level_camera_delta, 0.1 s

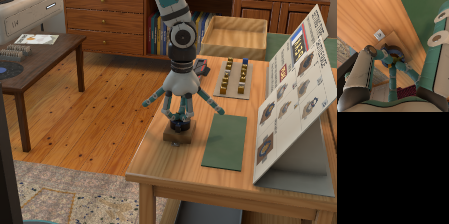R 50 607 1128, 1 100 0, -21 0 -98, 12, tips 0 -13 131, 113 -37 129, 8 12 131, -8 11 131, -112 -36 130. Camera 661, 1 46 89, 100 -3 0

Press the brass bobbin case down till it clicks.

R496516501500500500501t500499501i500500500m500500501r499499501l499500500
